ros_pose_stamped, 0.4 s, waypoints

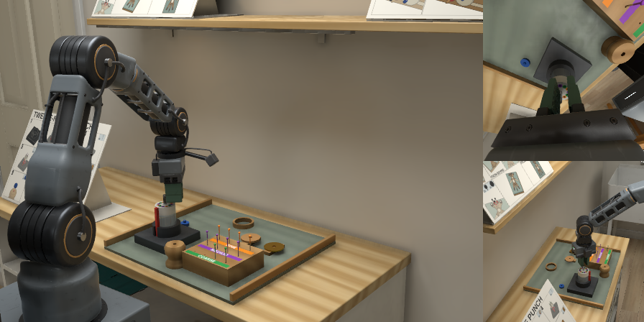R 479 102 984, 1 0 -100, -80 -60 -1, 16. Camera -500 -845 1464, 77 58 -28, 59 -80 -3
pose: {position: {x: 0.4791, y: 0.1023, z: 0.9840}, orientation: {x: -0.895, y: 0.445, z: -0.003, w: 0.002}}
gripper: {position: 0.0158}

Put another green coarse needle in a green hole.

pose: {position: {x: 0.4560, y: 0.0411, z: 0.9966}, orientation: {x: -0.940, y: 0.340, z: -0.004, w: 0.000}}
